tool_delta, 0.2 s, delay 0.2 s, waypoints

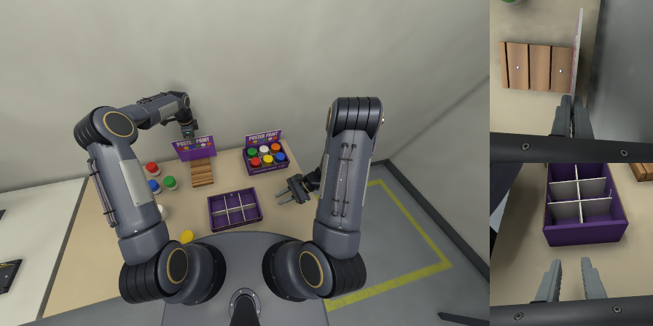R 153 690 282, -73 66 -18, -24 0 97, 24. L -259 605 557, 0 100 0, -24 0 97, 2. Base. Head -1 55. Camera 788, 0 82 57, 100 0 0

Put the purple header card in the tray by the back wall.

R500500500500500500500 L447392451499500499498 B501500500
